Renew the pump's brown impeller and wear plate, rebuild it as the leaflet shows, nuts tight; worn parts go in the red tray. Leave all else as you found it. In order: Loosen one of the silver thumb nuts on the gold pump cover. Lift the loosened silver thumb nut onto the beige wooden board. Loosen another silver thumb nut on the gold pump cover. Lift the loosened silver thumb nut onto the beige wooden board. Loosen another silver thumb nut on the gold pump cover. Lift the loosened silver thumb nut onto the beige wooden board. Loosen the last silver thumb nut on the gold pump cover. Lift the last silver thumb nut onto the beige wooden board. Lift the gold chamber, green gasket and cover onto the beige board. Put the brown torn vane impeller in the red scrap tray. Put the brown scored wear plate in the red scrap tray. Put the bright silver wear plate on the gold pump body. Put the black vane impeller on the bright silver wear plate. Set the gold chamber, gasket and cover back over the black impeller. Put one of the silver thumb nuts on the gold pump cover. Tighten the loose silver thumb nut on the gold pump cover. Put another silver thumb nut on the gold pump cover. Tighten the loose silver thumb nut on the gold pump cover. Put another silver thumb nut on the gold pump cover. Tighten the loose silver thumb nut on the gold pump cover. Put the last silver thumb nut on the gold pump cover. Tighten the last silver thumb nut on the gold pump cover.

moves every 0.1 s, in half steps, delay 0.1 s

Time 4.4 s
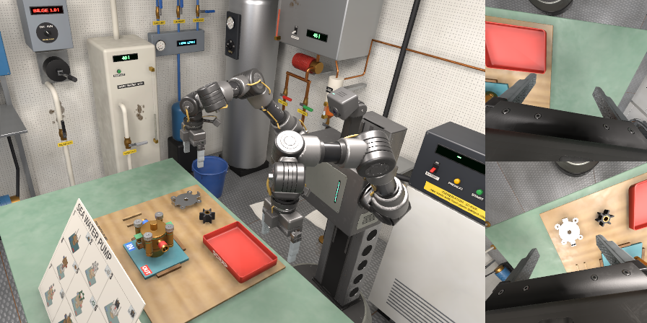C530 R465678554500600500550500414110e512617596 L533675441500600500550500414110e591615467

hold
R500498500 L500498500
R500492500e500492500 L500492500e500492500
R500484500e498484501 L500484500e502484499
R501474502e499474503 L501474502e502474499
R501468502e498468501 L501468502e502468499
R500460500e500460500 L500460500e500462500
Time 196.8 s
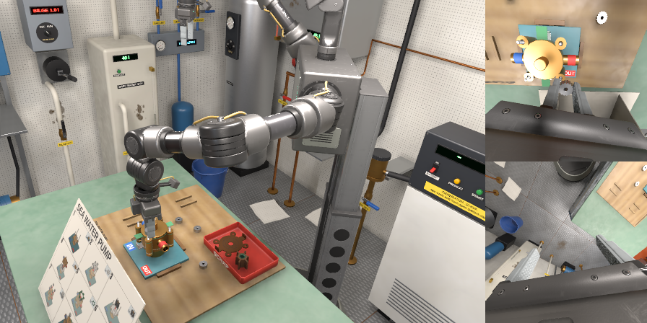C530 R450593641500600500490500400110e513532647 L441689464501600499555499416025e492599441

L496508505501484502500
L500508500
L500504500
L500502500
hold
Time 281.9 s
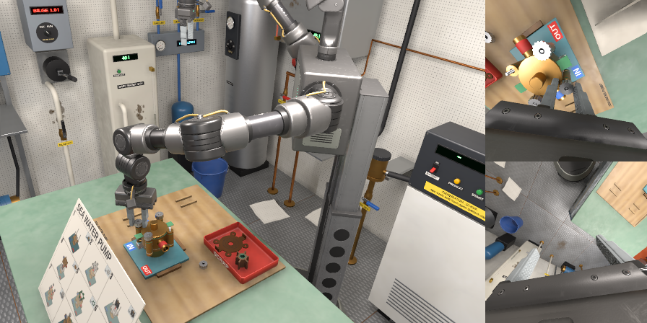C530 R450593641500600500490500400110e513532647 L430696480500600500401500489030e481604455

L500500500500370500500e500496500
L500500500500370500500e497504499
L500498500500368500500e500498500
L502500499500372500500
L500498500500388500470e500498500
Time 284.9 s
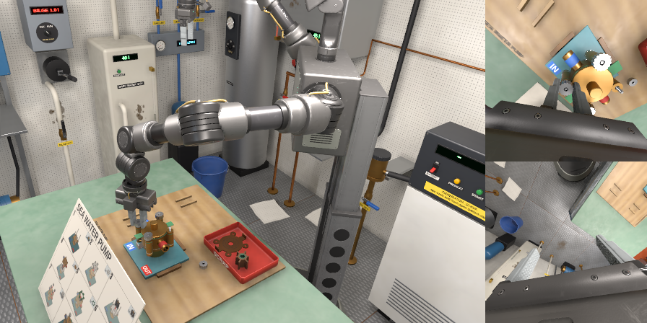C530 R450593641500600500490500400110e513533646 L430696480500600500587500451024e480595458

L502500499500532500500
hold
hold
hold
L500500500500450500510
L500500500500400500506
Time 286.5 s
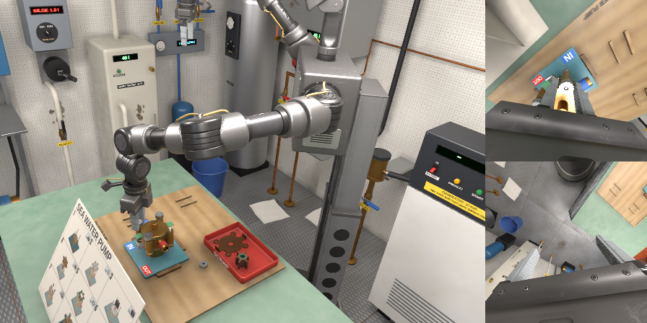C530 R450593641500600500490500400110e513533647 L431696480500600500508500600029e481604455

L498500501500582500500
L498500501500594500500e495478508
L499500503500594500500
L499500503500592500500
L499500503500594500500
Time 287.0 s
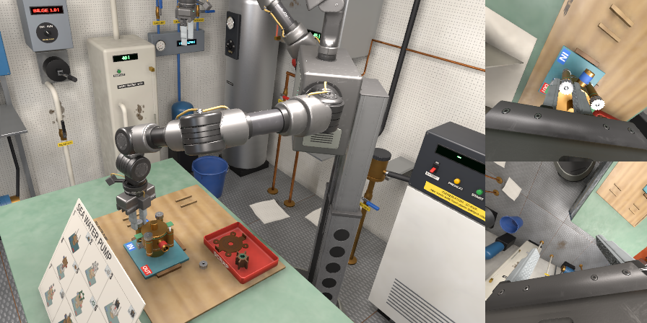C530 R450593641500600500490500400110e513533647 L430696479500600500569500572025e480600456

L499500503500590500500
L500500500500474500500
hold
hold
hold
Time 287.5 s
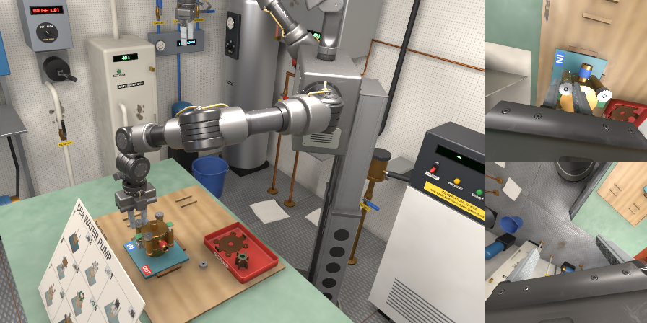C530 R450593641500600500490500400110e513533647 L430696480500600500578500562025e480600456

hold
L502500499500498500510
L502496499500496500500
L502478499500478500500
L503458501501456502500
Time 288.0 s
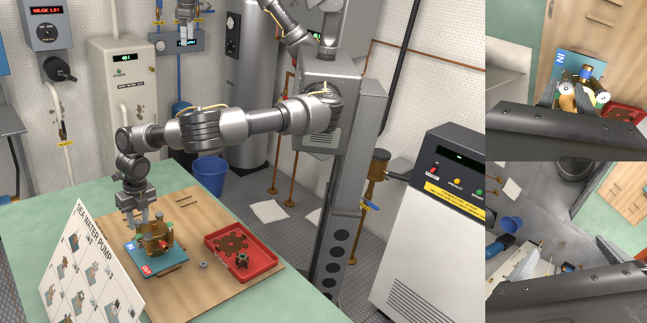C530 R450593641500600500490500400110e513533647 L430695479500600500575500567035e481599456

L512450497500432500500
L528458492500418500500e522480467
L556470484500414500500e536478449
L584482476500412500500e554482428
L606494466502410499500e566488421
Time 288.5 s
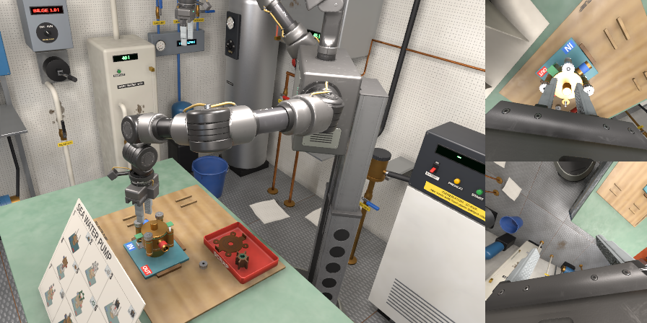C530 R450593641500600500490500400110e513533647 L441686477499600499516501599035e488595445

L621508464502410499500e576500417
L628522462502412499500e580512421
L629536464502412499500
L616554467501410497500
L602566471499410498500
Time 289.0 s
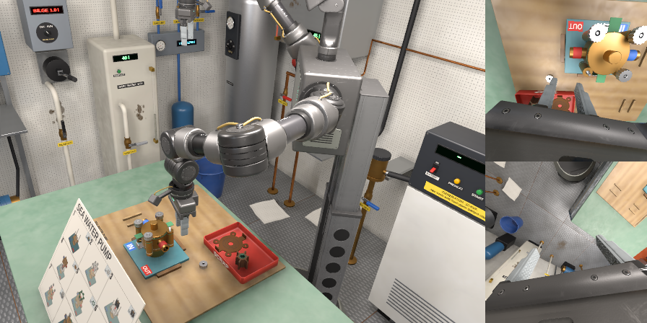C530 R450593641500600500490500400110e513533647 L471692468499600500443499582035e508599426

L572574479499410498500
L545576486500412500500
L522568493502424499500
L509556499500440500500
L501536502500464500500
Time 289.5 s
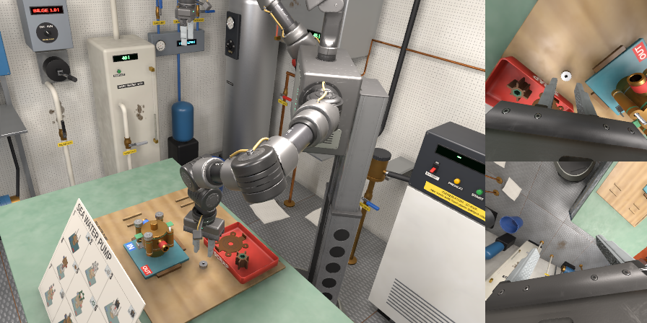C530 R450593641500600500490500400110e513533647 L482709464500600500404500527035e513608423

L500520500
L500508500
L500504500
hold
hold
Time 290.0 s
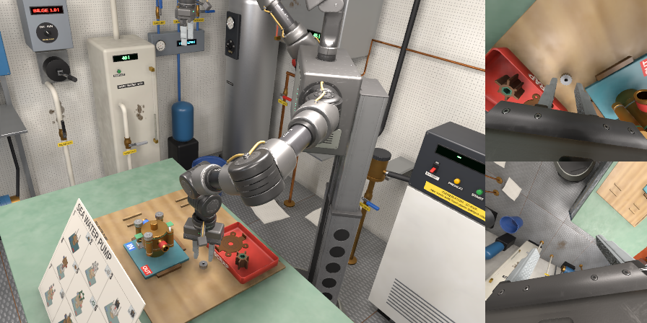C530 R450593641500600500490500400110e513533647 L482712464500600500402500521035e512610423

hold
L501508502
L502516503500502500500
L501522502
L499526503
L498530501
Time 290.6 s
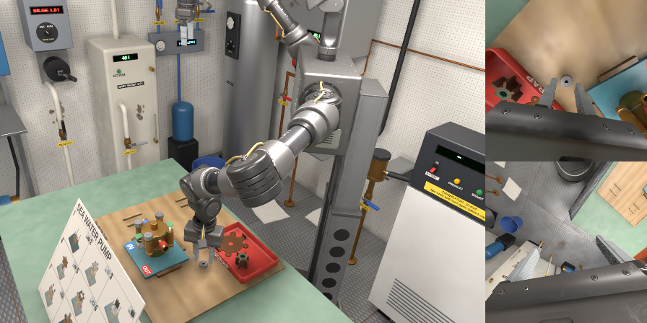C530 R450593641500600500490500400110e513533647 L482717465500600500402500522035e511612424

L500532500
L500526500
L500518500500500500465
L500508500
hold
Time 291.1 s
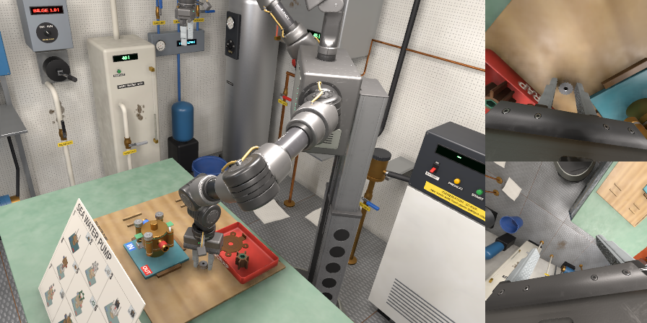C530 R450593641500600500490500400110e513533647 L482722465500600500402500522028e510615426

hold
L500496500501496502500
L501482502501476502500
L501464502500450500500e506480494
L500446500500422500500
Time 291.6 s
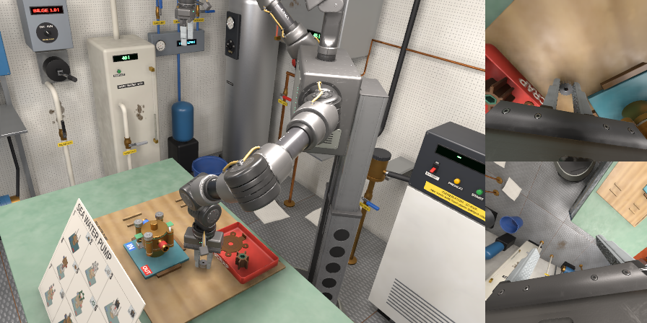C530 R450593641500600500490500400110e513533647 L482719465500600500400500505025e511613425

L498434501500406500500
L493426504500400500500
L482420509501398497500
L460420516501396497500e477466512
L439424524499394498500e458462524
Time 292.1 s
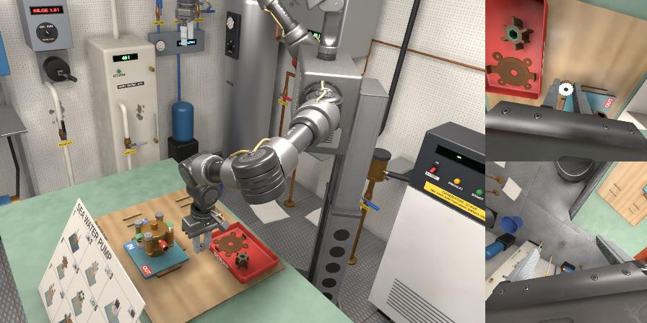C530 R450592641500600500490500400110e513532647 L478701466500600500431500428025e512606423

L424434533500396500500e446460538
L417446538500398500500e441464544
L420462534500398500500e441470549
L431480529500400500500e446480550
L449494520500410500500e461486536
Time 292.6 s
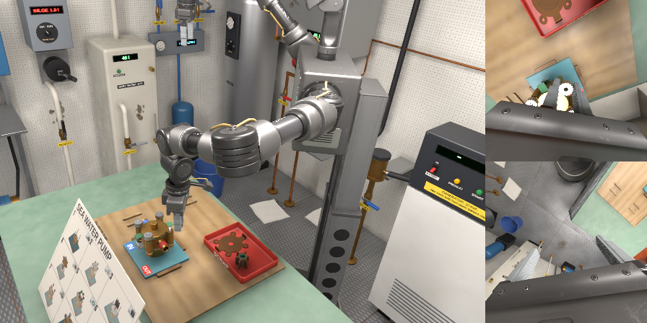C530 R450593641500600500490500400110e513532647 L459689474500600500513500401025e498598434

L470504512500430500500e475492525
L484506505501458502500e490502511
L497508502e498506501
L500506500
hold
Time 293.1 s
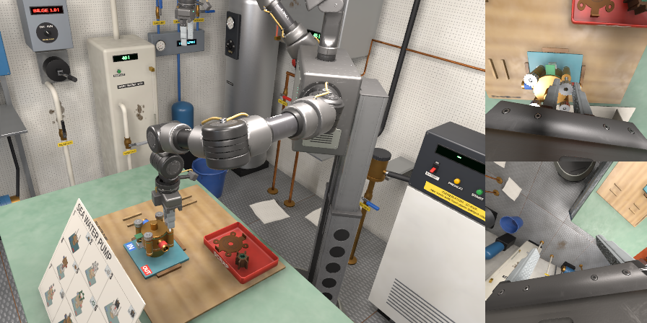C530 R450592641500600500490500400110e513532647 L455690476500600500544500410025e495598437

L503504501
hold
L500500500
hold
hold
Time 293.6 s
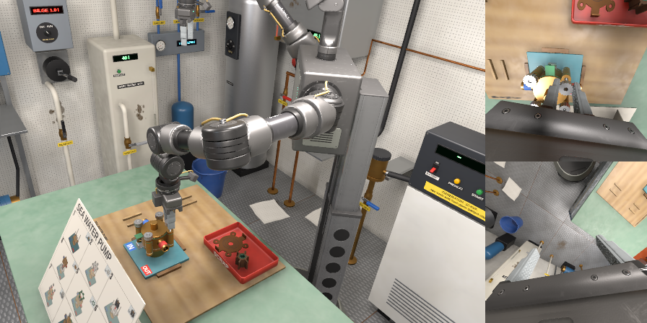C530 R450593641500600500490500400110e513532647 L455691476500600500544500410025e495598437

L501502502
L501506502497498499500
L501510502
L500510500500500500500
L500512500
L502516499
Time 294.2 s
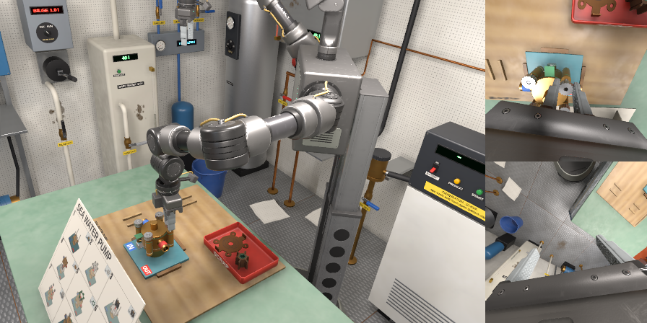C530 R450593641500600500490500400110e513532647 L455692476500600500545500411025e495599438

L500518500
L500512500500508500500
L498504501500546500500
L499502498498588501500
L499502498498616501500e496484505
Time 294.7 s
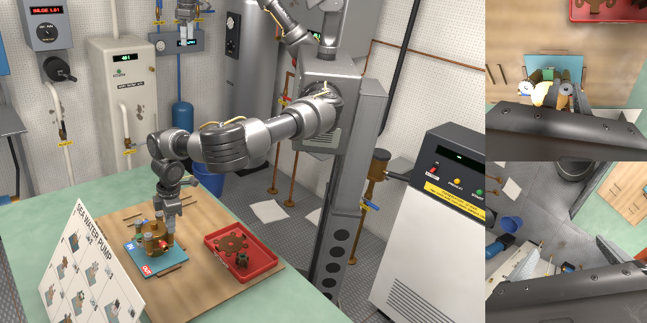C530 R450593641500600500490500400110e513532647 L455695476500600500527500404025e494600438

L498502501500622500500
L498502501500620500500
L498502501500622500500
L498502501500620500500e496488505
L499502503500620500500
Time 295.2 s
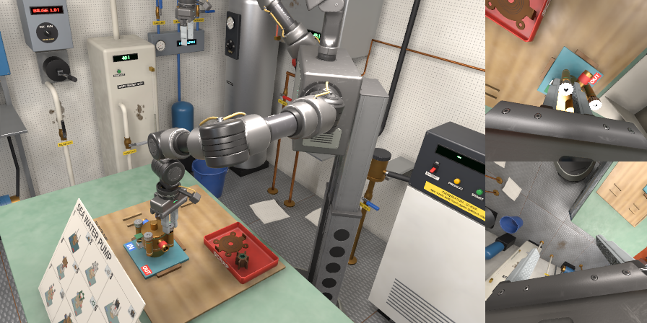C530 R450593641500600500490500400110e513533647 L455695476500600500430500429025e494597439

L499502503500620500500
L499502503500620500500
L499502503500620500500
L502502503500620500500
L502502503500622500500
